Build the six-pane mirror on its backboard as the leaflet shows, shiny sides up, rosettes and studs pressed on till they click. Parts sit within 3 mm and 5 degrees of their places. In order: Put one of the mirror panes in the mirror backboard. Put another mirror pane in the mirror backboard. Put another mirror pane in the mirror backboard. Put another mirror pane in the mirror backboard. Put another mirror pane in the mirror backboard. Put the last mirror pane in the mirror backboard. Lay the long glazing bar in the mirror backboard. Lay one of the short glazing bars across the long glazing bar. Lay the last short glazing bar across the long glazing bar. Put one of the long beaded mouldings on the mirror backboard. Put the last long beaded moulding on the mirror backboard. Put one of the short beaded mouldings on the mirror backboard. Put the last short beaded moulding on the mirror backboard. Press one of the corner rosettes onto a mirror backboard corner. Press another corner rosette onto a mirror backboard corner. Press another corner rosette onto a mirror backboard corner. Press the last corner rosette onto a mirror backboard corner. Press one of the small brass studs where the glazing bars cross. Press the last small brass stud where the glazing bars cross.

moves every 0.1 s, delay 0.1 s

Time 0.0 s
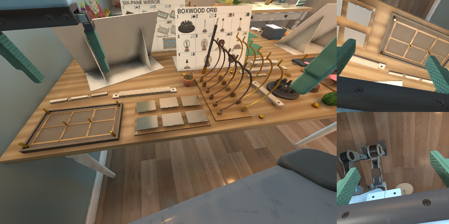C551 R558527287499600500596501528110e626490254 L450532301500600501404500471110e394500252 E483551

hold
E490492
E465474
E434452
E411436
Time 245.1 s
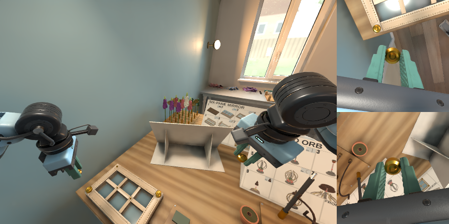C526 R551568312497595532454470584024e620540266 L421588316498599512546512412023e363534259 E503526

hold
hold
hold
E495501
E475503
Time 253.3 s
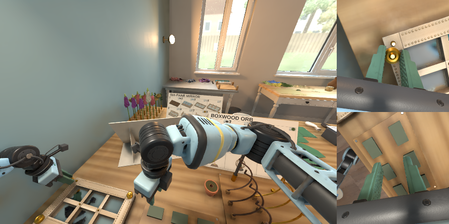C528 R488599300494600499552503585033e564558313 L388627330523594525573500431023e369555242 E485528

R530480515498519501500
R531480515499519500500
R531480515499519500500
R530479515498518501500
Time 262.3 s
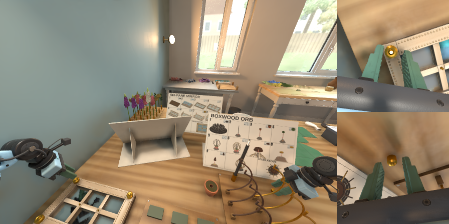C528 R617640325463591520453500412030e642549248 L391622333523594525573501431030e370552244 E485528

R498505501
R500502500
hold
hold
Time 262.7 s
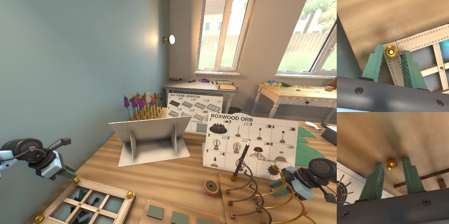C528 R616642326463591520453500412030e642550250 L391622333523594525573501431030e370552244 E485528

hold
R500500500500500500470
hold
hold
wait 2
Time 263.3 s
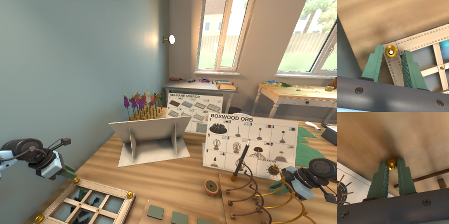C528 R616642326463591520453500412015e642550250 L391622333523594525573501431030e370552244 E485528

hold
R504489498
R508477497
R507468500500501501500
R504463503
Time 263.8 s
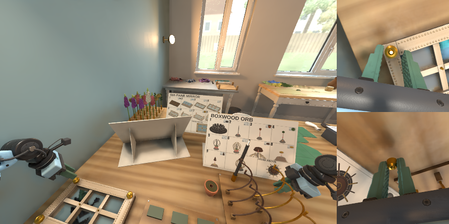C528 R619635325463591520453500412015e642549247 L391622333523594525573501431030e370552244 E485528

R501455507500501502500
R499449510500501502500
R499447511500501502500e501501494
R499447511500501502500e500501499
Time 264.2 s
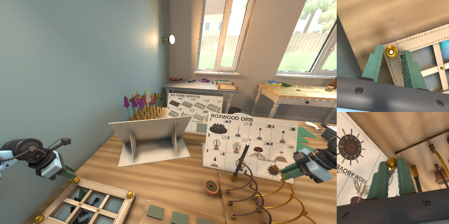C528 R619611329460589521451499413015e643546242 L391622333523594525573501431030e370552244 E485528

R498447511500501502500e499499504
R496447511500501502500e499501507 Le500498500
R490448510501499501500
R484449509502497500500
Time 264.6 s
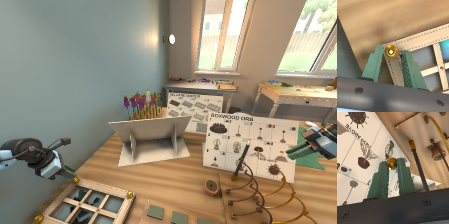C528 R617587333458588522450498413015e643546244 L391621333523594525572501431030e370552244 E485528

R475456506502493499500
R466460504502490497500
R458468501503487496500
R453477498504486495500
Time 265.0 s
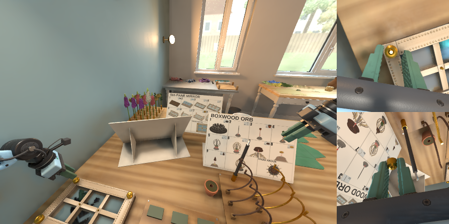C528 R605571335459589520461502408015e642546251 L391622333523594525573501431030e370552244 E485528

R450483495504484495500
R449487494503483495500
R448489494503483495500
R448490494503483496500e486499532
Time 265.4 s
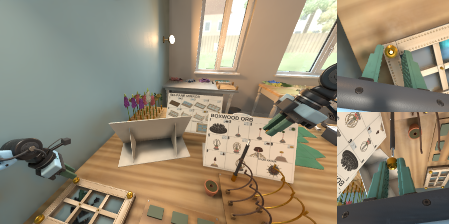C528 R580563332462591514488510401015e636548266 L391622333523594525573501431030e370552244 E485528

R448490492503485497500
R448489489503486499500
R448489487502487501500
R448489485502489502500
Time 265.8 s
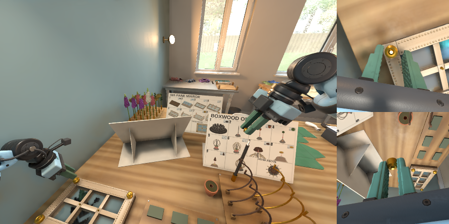C528 R559559329462592510508515401015e630547276 L391622333523594525573501431030e370552245 E485528

R449489484502491504500
R448489483502491505500e478495524
R448491483500492504500e475493525
R447492485499493503500
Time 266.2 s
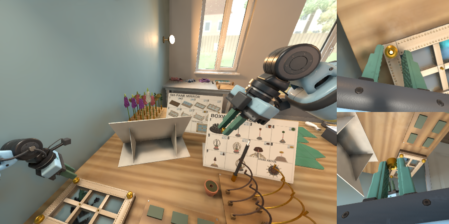C528 R536554322457590507522518404015e621546288 L391622333523594525572501431030e370552244 E485528

R447495489499493502500
R446498492498493500500
R447501494497494498500
R447503496496495497500
